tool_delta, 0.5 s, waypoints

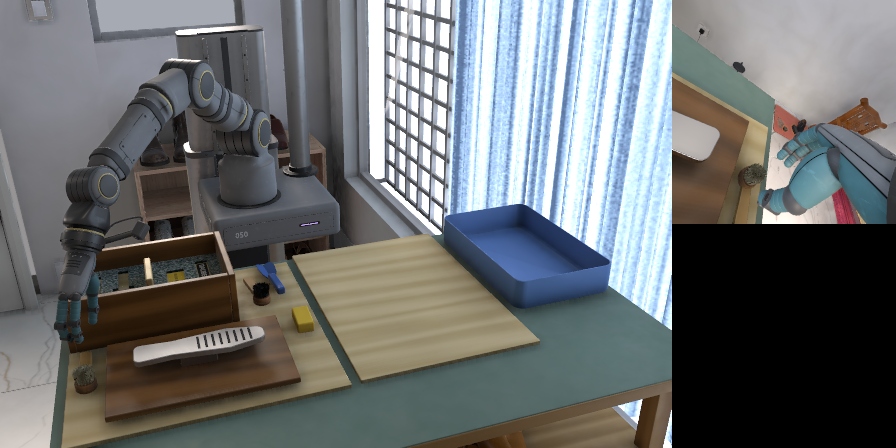R -402 554 866, -4 100 -3, -14 -4 -99, 40, tips 13 13 105, 18 66 105, 4 66 105. Base. Camera 659, -1 41 91, 100 3 0

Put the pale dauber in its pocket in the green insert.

R499524536498500484501t500500500m500500500 B500501500
